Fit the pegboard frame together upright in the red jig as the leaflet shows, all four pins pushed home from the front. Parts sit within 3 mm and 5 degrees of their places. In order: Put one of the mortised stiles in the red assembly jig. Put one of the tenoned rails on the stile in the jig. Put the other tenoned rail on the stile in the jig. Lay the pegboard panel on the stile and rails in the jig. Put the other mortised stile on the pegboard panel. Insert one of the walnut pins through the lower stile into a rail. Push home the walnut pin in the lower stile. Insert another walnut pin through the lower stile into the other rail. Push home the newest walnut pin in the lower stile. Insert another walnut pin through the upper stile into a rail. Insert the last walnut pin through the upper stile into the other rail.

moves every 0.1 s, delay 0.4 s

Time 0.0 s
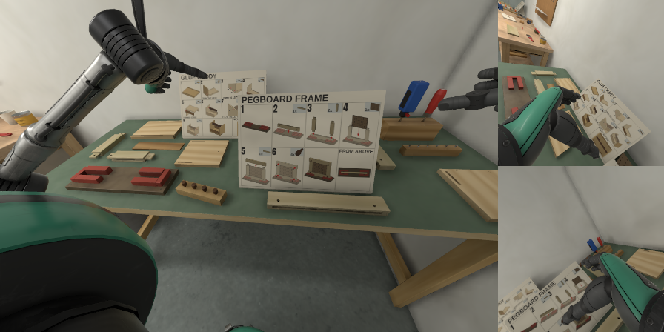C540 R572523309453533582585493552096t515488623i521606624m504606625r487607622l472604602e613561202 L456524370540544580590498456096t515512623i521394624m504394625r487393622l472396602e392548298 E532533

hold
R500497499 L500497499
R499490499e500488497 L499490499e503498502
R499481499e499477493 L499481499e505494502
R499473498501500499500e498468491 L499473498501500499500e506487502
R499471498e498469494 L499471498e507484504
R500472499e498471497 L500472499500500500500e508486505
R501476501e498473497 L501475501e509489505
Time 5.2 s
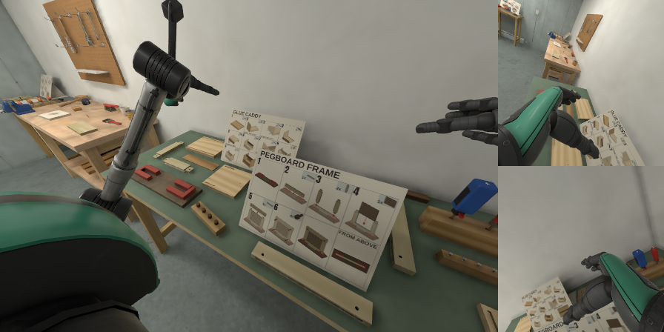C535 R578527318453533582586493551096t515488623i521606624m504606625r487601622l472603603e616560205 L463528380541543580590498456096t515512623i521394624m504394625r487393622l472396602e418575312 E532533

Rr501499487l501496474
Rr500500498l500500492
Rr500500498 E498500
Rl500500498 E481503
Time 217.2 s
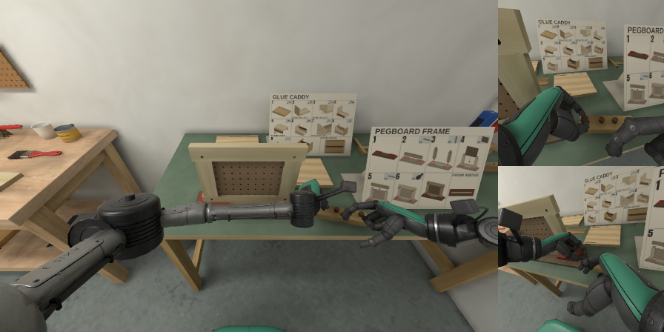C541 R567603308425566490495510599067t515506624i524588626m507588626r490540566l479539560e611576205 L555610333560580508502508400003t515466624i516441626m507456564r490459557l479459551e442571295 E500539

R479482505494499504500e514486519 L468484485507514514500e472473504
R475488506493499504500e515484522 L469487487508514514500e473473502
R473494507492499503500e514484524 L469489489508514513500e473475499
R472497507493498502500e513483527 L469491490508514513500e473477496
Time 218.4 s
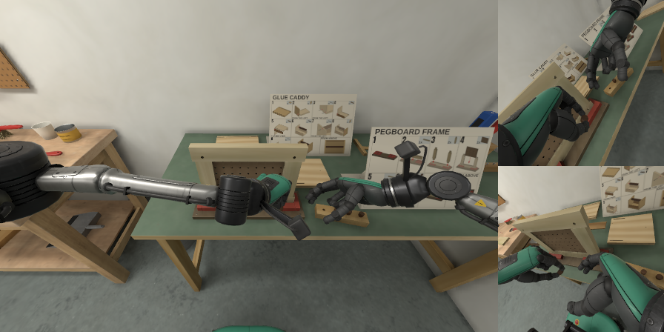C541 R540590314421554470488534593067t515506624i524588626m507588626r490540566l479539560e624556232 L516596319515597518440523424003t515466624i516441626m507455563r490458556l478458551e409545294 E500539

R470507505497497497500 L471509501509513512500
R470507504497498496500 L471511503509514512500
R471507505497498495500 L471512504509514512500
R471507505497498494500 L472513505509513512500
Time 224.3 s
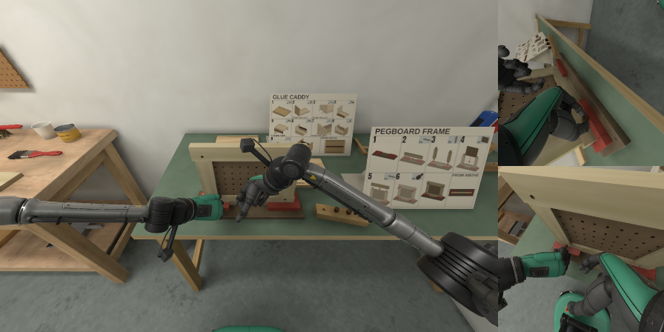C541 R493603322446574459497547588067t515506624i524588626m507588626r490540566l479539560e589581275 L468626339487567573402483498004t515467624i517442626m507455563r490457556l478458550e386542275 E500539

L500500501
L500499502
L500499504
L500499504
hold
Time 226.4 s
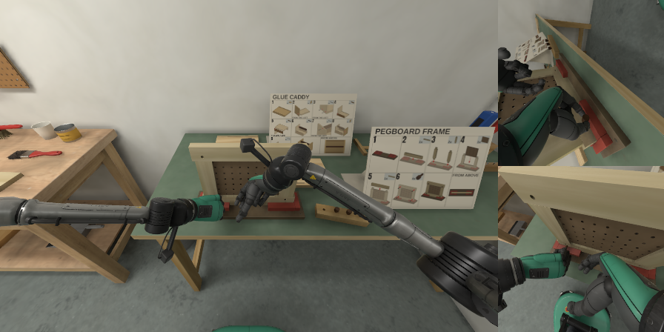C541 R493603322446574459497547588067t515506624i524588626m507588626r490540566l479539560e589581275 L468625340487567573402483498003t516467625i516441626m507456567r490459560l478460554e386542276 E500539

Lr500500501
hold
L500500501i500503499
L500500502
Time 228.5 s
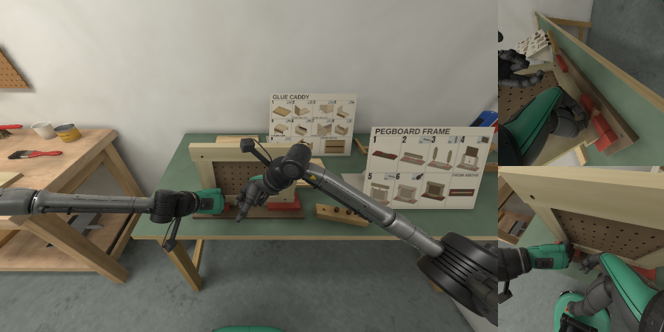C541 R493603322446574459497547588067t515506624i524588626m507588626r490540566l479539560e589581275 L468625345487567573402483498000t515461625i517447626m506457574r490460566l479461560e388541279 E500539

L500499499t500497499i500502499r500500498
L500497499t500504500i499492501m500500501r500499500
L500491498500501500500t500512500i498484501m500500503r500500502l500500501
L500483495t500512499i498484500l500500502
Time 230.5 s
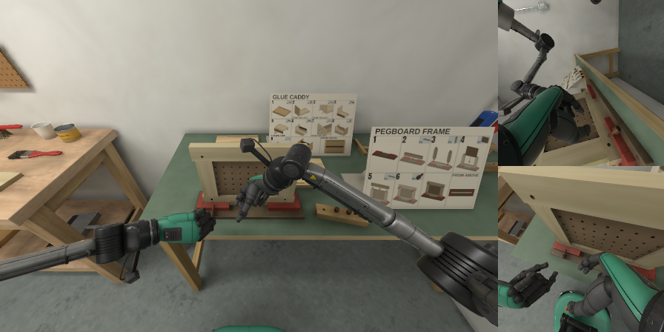C541 R493603322446574459497547588067t515506624i524588626m507588626r490540566l479539560e589581275 L467614321535544583406511533014t515474625i515433626m507456574r490460566l479461560e373552243 E500539

L500525518515490502500
L501525522513489506500
L501524522511490508500
L501516514507493507500e514522498
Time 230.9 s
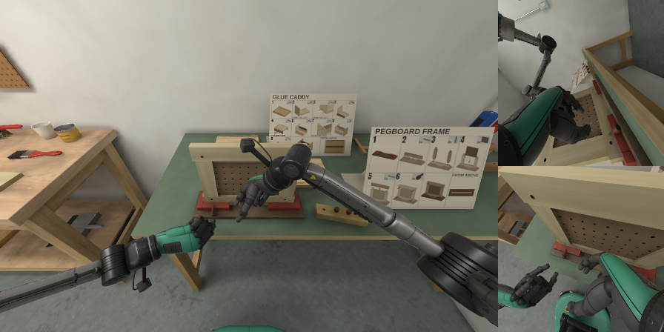C541 R493603322446574459497547588067t515506624i524588626m507588626r490540566l479539560e589581275 L466620323532522592405512530014t515474625i515433626m507456574r490460566l479461560e376564239 E500539

L501506505503497503500e506508500
hold
L500500499
L500501500
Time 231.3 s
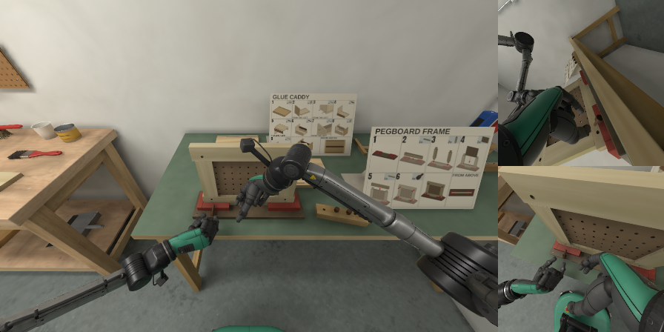C541 R493603322446574459497547588067t515506624i524588626m507588626r490540566l479539560e589581275 L466628331518509598402501518014t515474625i515433626m507456574r490460566l479461560e383578237 E500539

L500504503
L500506507500501500500
L499508509
L499508509
L500507508
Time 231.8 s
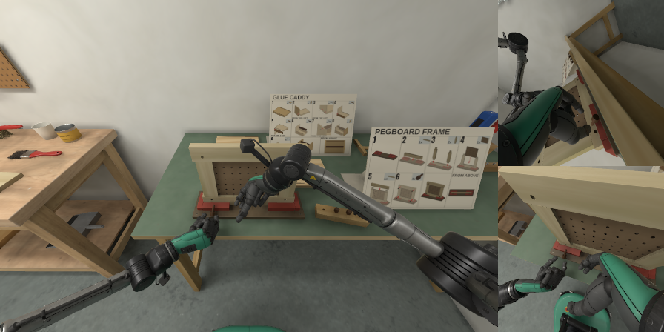C541 R493603322446574459497547588067t515506624i524588626m507588626r490540566l479539560e589581275 L466629331518509598402500518014t515474625i515433626m507456574r490460566l479461560e384579237 E500539

L500505506
L500502504
hold
hold
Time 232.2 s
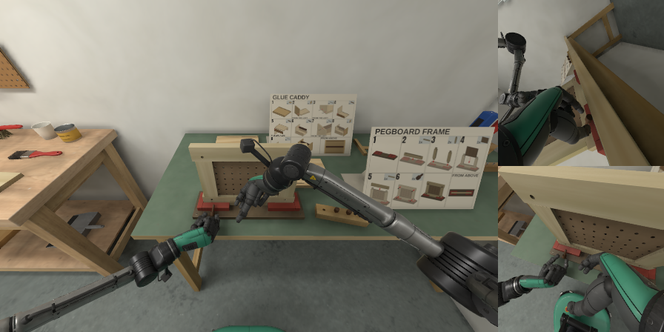C541 R493603322446574459497547588067t515506624i524588626m507588626r490540566l479539560e589581275 L466632335519509598402500519014t515474625i515433626m507456574r490460566l479461560e386581240 E500539

hold
Lt500493500i500506500
hold
Li500506500
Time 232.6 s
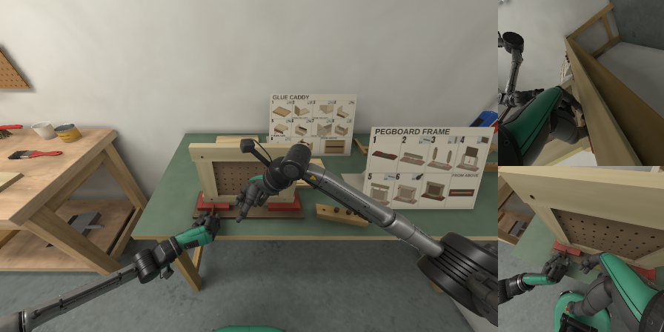C541 R493603322446574459497547588067t515506624i524588626m507588626r490540566l479539560e589581275 L466633336519509598402500519014t515474625i515433626m507456574r490460566l479461560e386581241 E500539

Lt500495500i501506500
Lt500495500i501506500
Lt500497499i500503499
Lt501493497i501507497m500500498r500500498l500500498
Lt501491496i501509496m500500497r500500497l501500497
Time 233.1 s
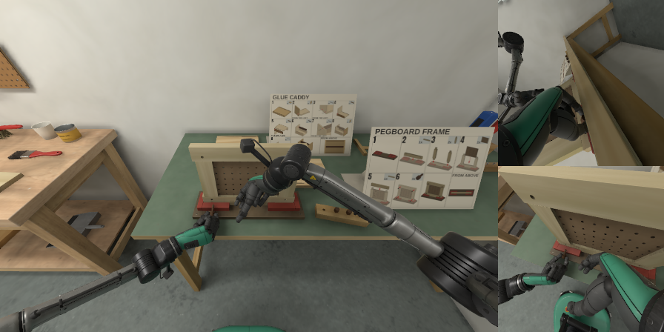C541 R493603322446574459497547588067t515506624i524588626m507588626r490540566l479539560e589581275 L466633336519509598402500519004t515467625i515439626m507456574r490460566l479461560e386581241 E500539

Lt501491497m500500497r500500497
Lt501491497i501509497m500500497r500500497l501499497
Lt501491498m500500497r500500497
Lm500500497r500500497l500500498
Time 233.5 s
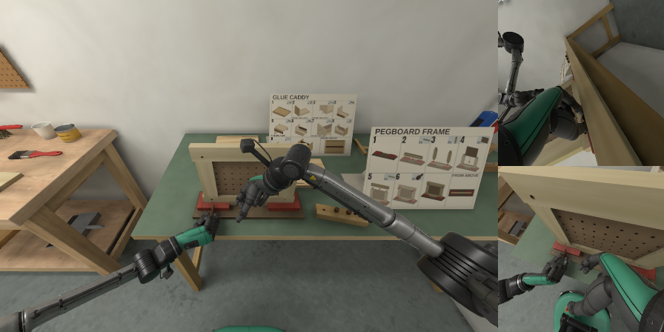C541 R493603322446574459497547588067t515506624i524588626m507588626r490540566l479539560e589581275 L466633336519509598402500519003t515466624i516441625m507456573r490460565l479461558e386581241 E500539

Lm500500497r500500497l500500498
L500494497
L500485493m500500497r500499497l500499498
L502477487497499502500
L508473480492498503500m500500497l500499498
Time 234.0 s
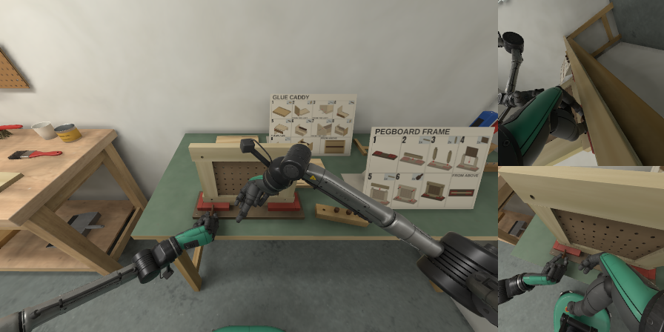C541 R493603322446574459497547588067t515506624i524588626m507588626r490540566l479539560e589581275 L466633336519509598402500519003t515466624i516441625m507456569r490460561l479460555e386581241 E500539

L512473476488496505500
L514475476486496505500m500499498r499499499l500499499
L511480480484495506500
L506485488484494506500e536534458
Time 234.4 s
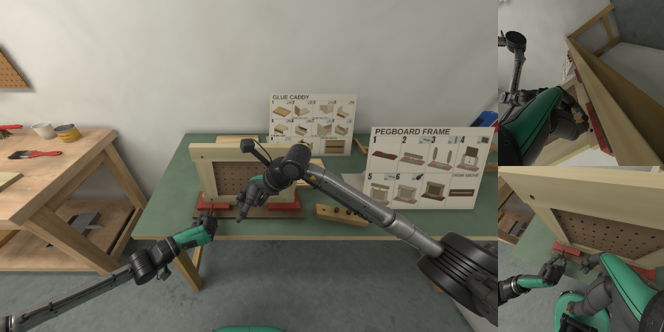C541 R493603322446574459497547588067t515506624i524588626m507588626r490540566l479539560e589581275 L466627333517512598402499518003t515466624i516441625m507456566r490459558l479459553e383578235 E500539

L500492497484493506500r500498499e536531477
L497498506483494506500e530527499
L495504515483494506500e525524516
L494509522483493506500e520520528
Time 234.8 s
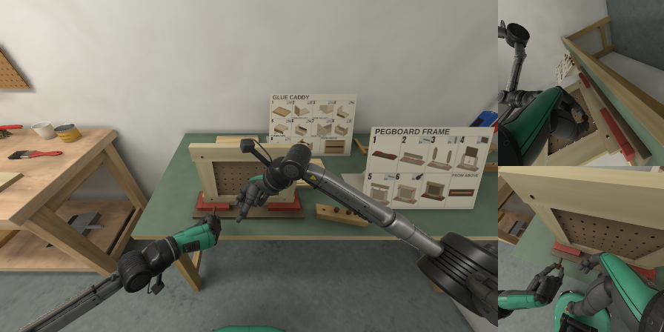C541 R493603322446574459497547588067t515506624i524588626m507588626r490540566l479539560e589581275 L471619324510533594401495512003t515466624i516441625m507455563r490459557l478458551e391587218 E500539

L492513526483493506500e517516536
L490515529483493505500
L491513523487495504500
L495506512493497502500
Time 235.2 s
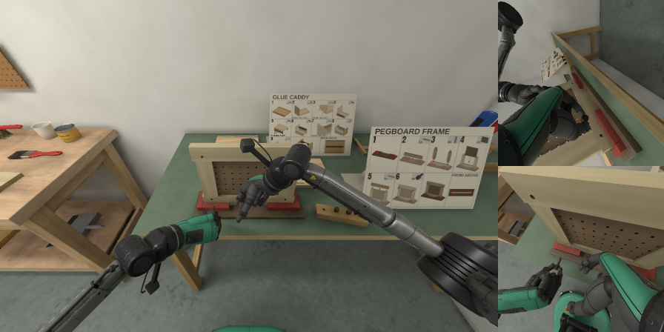C541 R493603322446574459497547588067t515506624i524588626m507588626r490540566l479539560e589581275 L469619326498554584401488506003t515466624i516441625m507455563r490457556l478458551e402596222 E500539

hold
hold
hold
hold
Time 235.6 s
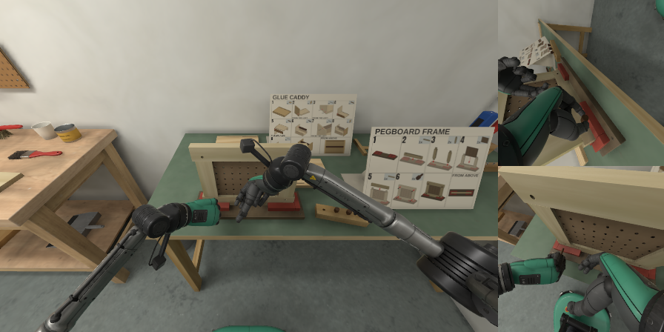C541 R493603322446574459497547588067t515506624i524588626m507588626r490540566l479539560e589581275 L465625336488569571402482500003t515466624i516441625m507455563r490457556l478458551e406600234 E500539

L500500501t502490498
hold
hold
hold
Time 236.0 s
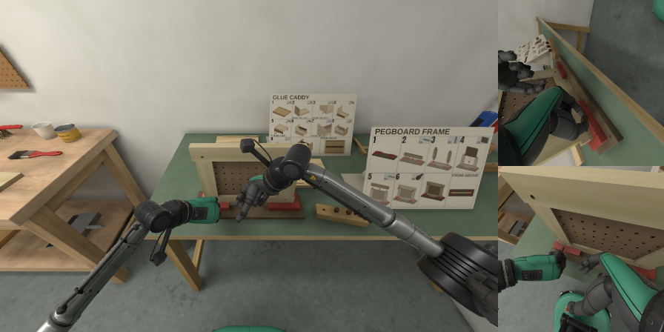C541 R493603322446574459497547588067t515506624i524588626m507588626r490540566l479539560e589581275 L465625336487570570402482500003t515466624i516441625m507455563r490457556l478458551e406600234 E500539

L501500504502500500500
L501500507503500500500
L501501506
hold
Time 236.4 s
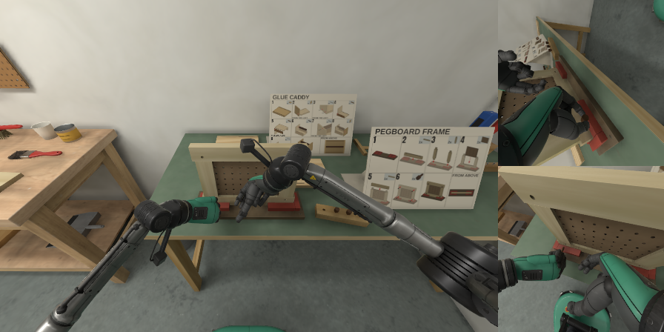C541 R493603322446574459497547588067t515506624i524588626m507588626r490540566l479539560e589581275 L465626336487570570402482500003t515466625i516441625m507455563r490457556l478458551e406600234 E500539

hold
hold
hold
L500499502
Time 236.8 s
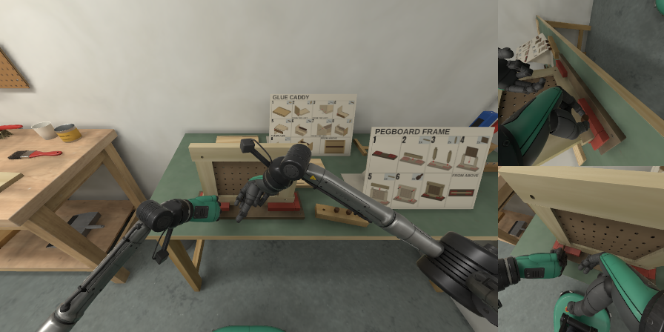C541 R493603322446574459497547588067t515506624i524588626m507588626r490540566l479539560e589581275 L466626338487568572402482499003t515466625i516441625m507455563r490457556l478458551e407600235 E500539

L500499504
L500499505
L500500505
hold
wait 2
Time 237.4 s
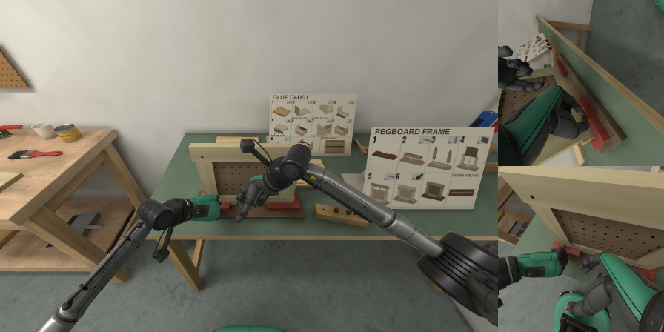C541 R493603322446574459497547588067t515506624i524588626m507588626r490540566l479539560e589581275 L466626339487568572402482499003t515466625i516441625m507455563r490457556l478458551e407600236 E500539

L500499500
L500499498499499500500t499491497i501508498
L500499498497499500500
L500500499496498500500
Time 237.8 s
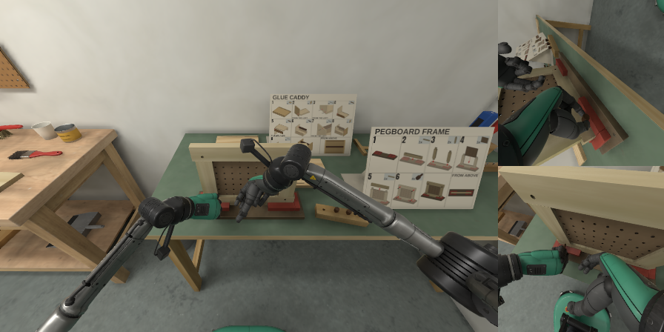C541 R493603322446574459497547588067t515506624i524588626m507588626r490540566l479539560e589581276 L466626340487568572402482499003t517466625i516441625m507455563r490457556l478458551e407600237 E500539

L500500500495498500500i501508498
L501500500495498500500
L501499500496499500500t499503502i499497502m499501511r500503510l501503508
Lt500500502i500500502
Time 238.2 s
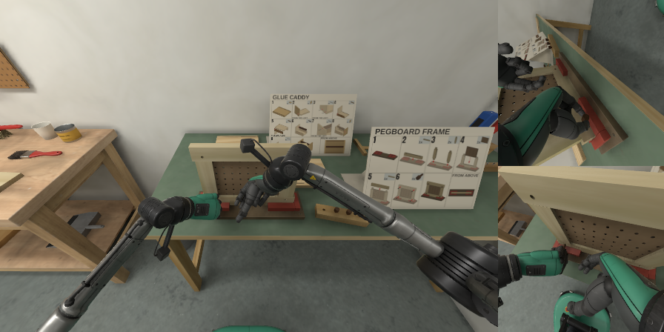C541 R493603322446574459497547588067t515506624i524588626m507588626r490540566l479539560e589581275 L466625339487570570402482499000t516460623i516446624m507455563r490457556l478458551e408600237 E500539

Lt500498501i500502501
hold
Lt500494498i501507498m500501500
Lt501490497i502511496m500500497r500500497l500499498
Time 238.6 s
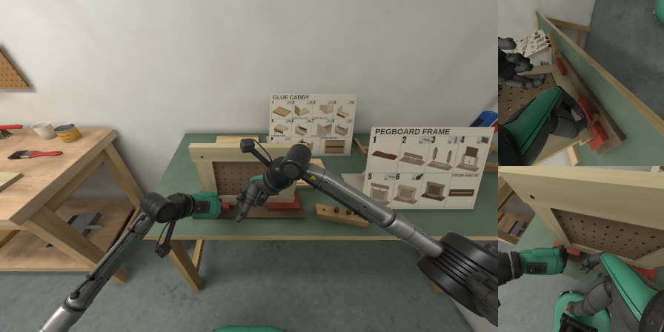C541 R493603322446574459497547588067t515506624i524588626m507588626r490540566l479539560e589581275 L466625339485574566402482498000t515461624i516446625m506456569r490459561l479461555e408601239 E500539

Lm500500497l501500497
Lt500495498i501505498m500500497r500500497l501500497
Lm500500497r500500497l500500498
Lt500496498m500500497l500499498
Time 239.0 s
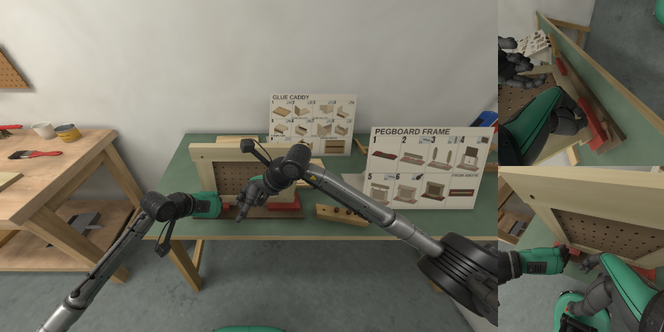C541 R493603322446574459497547588067t515506624i524588626m507588626r490540566l479539560e589581275 L466625339485574566402482498000t515459624i517448626m506457574r490460566l479461559e409601239 E500539

L498497496t500497499i500503499
L496492489t500504500i500496501m500500501r500500501l500500501
L487487482t500512500i499487501m500500505r500500502l500500503
L473484479t500515500i499484500m500500506l500500503e479489478
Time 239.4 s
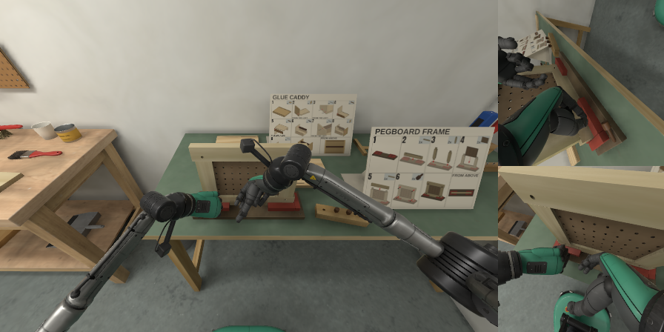C541 R493603322446574459497547588067t515506624i524588626m507588626r490540566l479539560e589581275 L466625339485574566402482498000t515459624i517448626m506456570r490460562l479461556e408601239 E500539

L459487482500502500500i499488499r500500502l500500503e472482475
L449494490500505500500i499494499r500500502e469477478
L443500497500506500500t500501500i499498500r500500502e470474482
L441503501500506500500r500500502e475476484
